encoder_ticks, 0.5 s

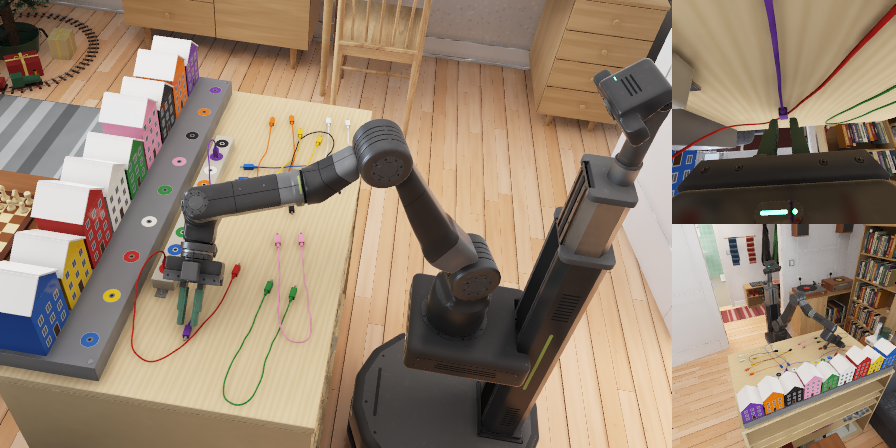R joints -18 42 56 51 73 93, 631 315 896, -4 76 -64, -100 -5 0, 16. Torso joints 263. Base. Camera 299 1066 1962, 6 -71 -70, -99 -15 7
1843,2530,2688,2624,2876,3107,16,263,0,0,2048

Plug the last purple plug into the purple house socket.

1837,2540,2695,2627,2862,3099,0,263,0,0,2048
